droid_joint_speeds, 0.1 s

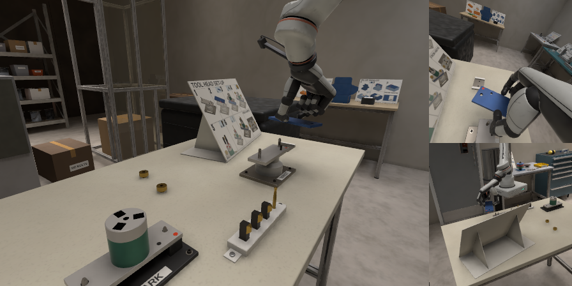R joints 44 18 107 -66 53 107, 421 -515 151, 23 -16 -96, -58 -81 0, 29, tips 23 32 157, 24 101 157, 9 64 89, -15 61 80, -31 59 73. Torso joints 538. Base. Camera 383 225 296, 36 -88 -30, -93 -38 0

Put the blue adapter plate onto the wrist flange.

[-0.32, 0.35, -0.51, -0.04, 1.18, 0.45, 0.90, 0.000, 0.000, 0.000, 0.000, 0.000, 0.000, 0.000, 0.000, 0.000, 0.000, 0.000, 0.000, 0.000, 0.000, 0.000, 0.000, 0.000, 0.000, 0.00]
